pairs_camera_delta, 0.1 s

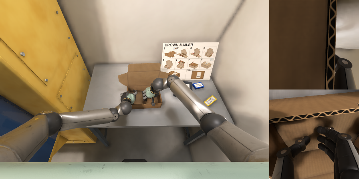R 102 57 908, -16 37 91, -99 -2 -17, 15, tips 0 -18 145, 23 15 147, 0 15 147, -23 15 147. L -40 31 896, 5 -31 95, -100 -4 4, 9, tips 0 24 147, 23 -9 143, 0 -3 136, -23 -33 147. Base. Head 0 54. Camera 1644, 0 -59 -81

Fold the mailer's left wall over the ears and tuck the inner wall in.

R: position x=+0 y=+11 z=+11 rotation rx=-0.2 ry=+0.4 rz=-0.2 grip=+8 thumb thumb_x=+0 thumb_y=-8 thumb_z=+3 index index_x=+0 index_y=+22 index_z=+6 middle middle_x=+0 middle_y=+0 middle_z=+0 ring ring_x=+0 ring_y=+0 ring_z=+0 | L: position x=-2 y=+16 z=+19 rotation rx=+2.6 ry=+0.4 rz=+0.9 grip=-9 thumb thumb_x=+0 thumb_y=-12 thumb_z=-6 index index_x=+0 index_y=+7 index_z=-4 middle middle_x=+0 middle_y=+8 middle_z=-5 ring ring_x=+0 ring_y=+0 ring_z=+0 | head pan=-0.1 tilt=+0.0
